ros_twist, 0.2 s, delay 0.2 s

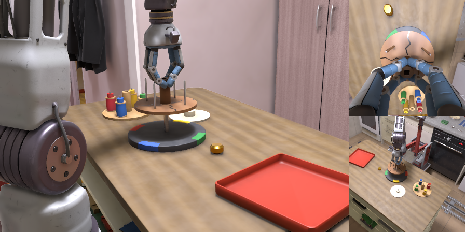R 667 249 158, 1 1 -100, -100 3 -1, 0, tips 19 -5 145, 18 8 145, -18 6 145, -18 -5 146. Base. Camera 251 -664 373, 42 86 -30, 89 -44 -4

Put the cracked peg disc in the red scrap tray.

twist: {linear: {x: 0.002, y: -0.020, z: 0.119}, angular: {x: 0.01, y: -0.01, z: -0.09}}
gripper: {position: 0.000}
thumb: {thumb_x: 0.000, thumb_y: 0.000, thumb_z: 0.000}
index: {index_x: 0.000, index_y: 0.000, index_z: 0.000}
middle: {middle_x: 0.000, middle_y: 0.000, middle_z: 0.000}
ring: {ring_x: 0.000, ring_y: 0.000, ring_z: 0.000}
cmd_vel: {linear: {x: 0.000, y: 0.000}, angular: {z: 0.00}}
